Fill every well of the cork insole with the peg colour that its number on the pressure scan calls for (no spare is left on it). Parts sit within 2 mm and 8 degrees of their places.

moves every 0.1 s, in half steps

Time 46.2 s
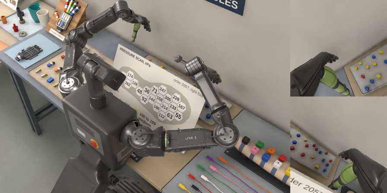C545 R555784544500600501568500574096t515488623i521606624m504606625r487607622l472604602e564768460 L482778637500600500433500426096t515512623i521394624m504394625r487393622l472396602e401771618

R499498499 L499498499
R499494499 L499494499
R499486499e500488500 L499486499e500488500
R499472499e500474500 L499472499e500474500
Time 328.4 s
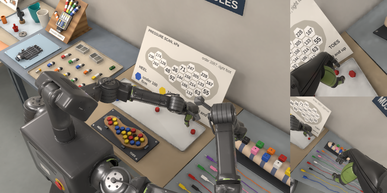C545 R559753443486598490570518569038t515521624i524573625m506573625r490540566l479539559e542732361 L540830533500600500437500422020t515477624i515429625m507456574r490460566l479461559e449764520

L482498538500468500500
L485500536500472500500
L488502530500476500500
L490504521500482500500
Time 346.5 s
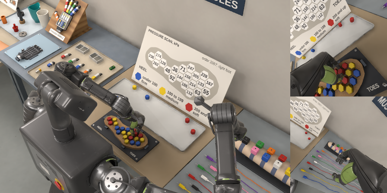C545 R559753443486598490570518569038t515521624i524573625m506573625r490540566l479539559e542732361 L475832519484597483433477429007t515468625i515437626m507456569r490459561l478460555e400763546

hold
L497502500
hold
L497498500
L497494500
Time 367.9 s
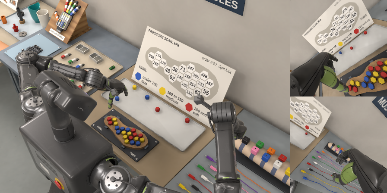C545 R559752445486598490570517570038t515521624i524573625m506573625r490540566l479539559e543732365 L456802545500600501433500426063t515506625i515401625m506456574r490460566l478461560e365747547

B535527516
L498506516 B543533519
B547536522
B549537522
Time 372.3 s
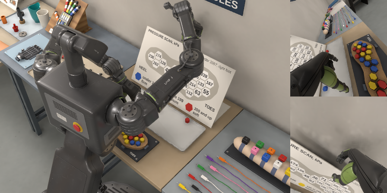C545 R540764602488599488568517571042t515519624i524575625m506575625r490540566l479539559e534726514 L472819547499600500412499548063t515506625i515401625m506456574r490460566l478461560e391753602

L518532464499532498500
L513528470502528499500
L509520478502520499500
L505512484500512500500
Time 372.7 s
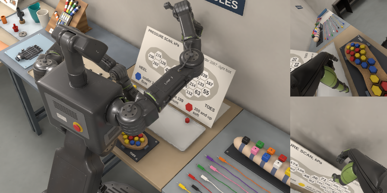C545 R540764602488599488568517571042t515519624i524575625m506575625r490540566l479539559e534725513 L475825541500600501424500565063t515506625i515401625m506456574r490460566l478461560e400756601

L503504490500506500500
hold
L499498498
hold
R500502497t500505500i500495500m500495500
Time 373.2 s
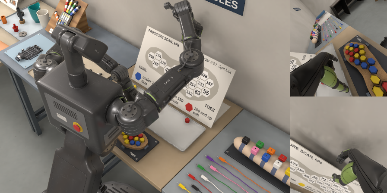C545 R540764602488599488568517571042t515519624i524575625m506575625r490540566l479539559e534725513 L476826540500600500426500567063t515506625i515401625m506456574r490460566l478461560e401756600

R505524504500498500500
R507548510i500495500m500495500
R502556503500498500500t500504500i500495500m500495500
R494548492i500495500m500495500
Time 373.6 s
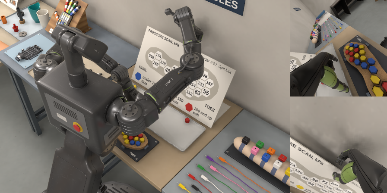C545 R541774603488598487567517572029t515525624i524568625m506568626r490540566l479539559e535730514 L476826540500600500426500567063t515506625i515401625m506456574r490460566l478461560e401756600

R490534487t500503500i500495500m500495500
R490522487t500503500i500495500m500495500
R493512490t500504500i500495500m500495500
R496504495t500504500i500495500m500494500
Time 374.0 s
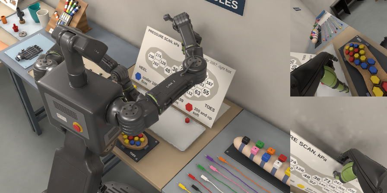C545 R540779601488599488567517572021t515528624i524563625m506563626r490540566l479539559e537733512 L476826540500600501426500567063t515506625i515401625m506456574r490460566l478461560e401756600

Rt500504500i500495500m500494500
Rt500504500i500495500m500494500
Rt500504500i500495500m500494500
Rt500504500i500495500m500494500
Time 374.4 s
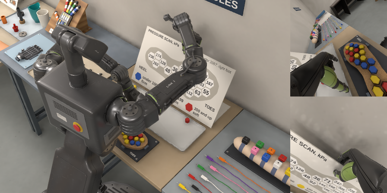C545 R540779601488599487567517572009t515532624i524556626m506555626r490540566l479539559e537733512 L476826540500600500426500567063t515506625i515401625m506456574r490460566l478461560e401756600

Rt500499500i500495500m500495500
Rt500501500i500497500m500499500
Rt500506498i499498499m500498498
Rt501515496i498495498m499494497r500500498l500501498
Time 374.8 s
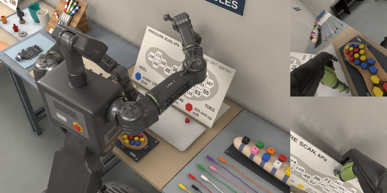C545 R540779601488599487567517572003t515534624i523552625m506551625r490540566l479539559e537733512 L476826540500600500426500567063t515506625i515401625m506456574r490460566l478461560e401756600

Rt502521493i498492496m499491495r500500497l501500497
Rl501500497
Rm499491495r500500497l501500497
Ri498493497r500500497
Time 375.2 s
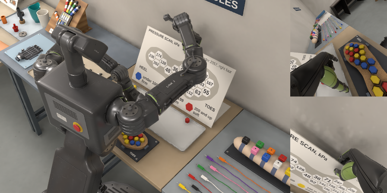C545 R540779601488599487567517572000t515536624i523551624m505551625r491540562l479539556e537733512 L476826540500600500426500567063t515506625i515401625m506456574r490460566l478461560e401756600

R498496497l500500498
R494494492r500500497l500500498
R488490487
R482484479m501490495r499501497l500501498
